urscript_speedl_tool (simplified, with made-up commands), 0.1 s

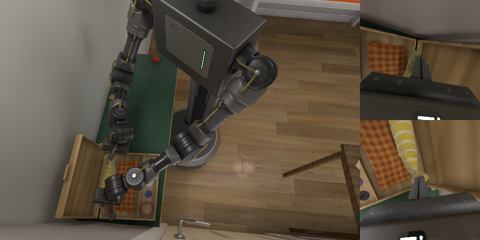R -303 997 267, -44 86 -25, -90 -43 8, 2. L -309 997 50, -46 85 -25, -89 -46 8, 2. Base. Camera 1155, 3 91 42, 100 -3 0

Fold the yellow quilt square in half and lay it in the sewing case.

right: speedl(in_tool([-0.027, -0.118, 0.091, 0.04, -0.09, -0.02]), a=5)
right: rq_move(255)
left: speedl(in_tool([-0.024, -0.114, 0.086, 0.07, -0.11, 0.04]), a=5)
left: rq_move(255)
set_base([0.000, 0.000, 0.00])
